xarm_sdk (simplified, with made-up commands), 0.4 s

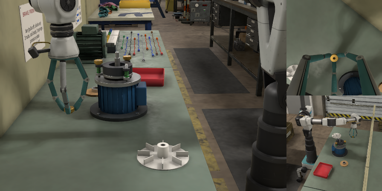R 626 62 100, -1 -1 -100, 5 -100 1, 22, tips 0 -17 199, 15 8 199, -16 9 199. Base. Camera 428 1027 466, -1 -95 -32, -100 1 -1
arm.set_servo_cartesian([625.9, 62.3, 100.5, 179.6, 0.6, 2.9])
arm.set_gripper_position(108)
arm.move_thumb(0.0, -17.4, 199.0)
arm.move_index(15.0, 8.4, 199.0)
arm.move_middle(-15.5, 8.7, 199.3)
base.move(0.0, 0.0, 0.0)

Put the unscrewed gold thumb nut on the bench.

arm.set_servo_cartesian([650.0, 89.8, 21.6, 180.1, 0.1, -32.5])
arm.set_gripper_position(35)
arm.move_thumb(0.0, -3.6, 195.0)
arm.move_index(-1.1, -1.1, 192.9)
arm.move_middle(2.1, -3.3, 192.4)
base.move(0.0, 0.1, 0.0)
